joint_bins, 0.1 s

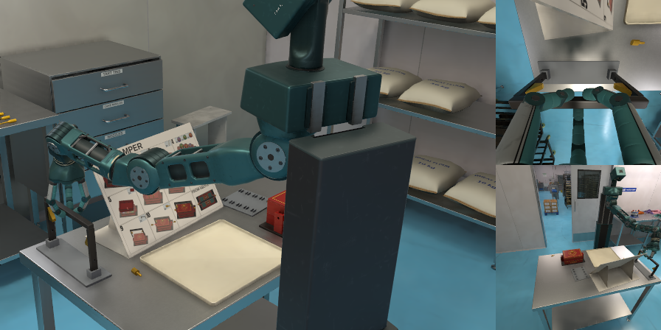R joints -30 63 40 -28 -74 -133, 652 272 164, 0 0 -100, -96 27 0, 20, tips 0 -16 151, 14 8 151, -19 11 153. Torso joints 724. Base. Camera -810 652 936, 77 -50 -40, -53 -85 4

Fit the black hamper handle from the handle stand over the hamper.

128 128 130 128 126 127 9 128 128 128 128 128 128 128 128 127 128 128 128 128
